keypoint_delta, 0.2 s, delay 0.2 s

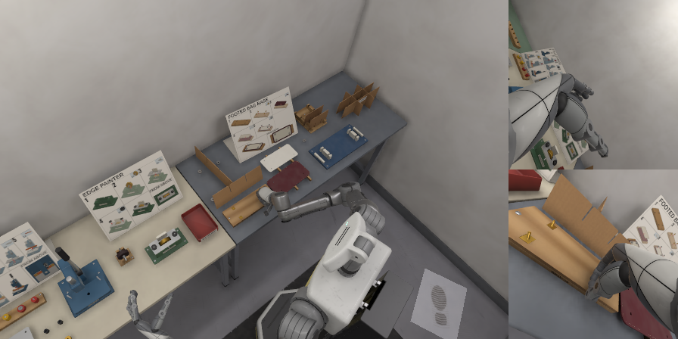R 120 1710 907, 3 99 10, -62 -6 78, 0, tips 19 45 122, 20 58 123, 7 47 73, -11 45 65. L -284 1248 306, 5 -17 98, 100 -2 -6, 104, tips 9 10 133, 25 -112 135, 7 -113 135, -11 -113 131. Base. Camera 1735, 4 84 54, 100 -4 0

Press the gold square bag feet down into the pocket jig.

R503501502499500502500500502t500501499i500498499m500500499r500500499 L500500500500500500500500500
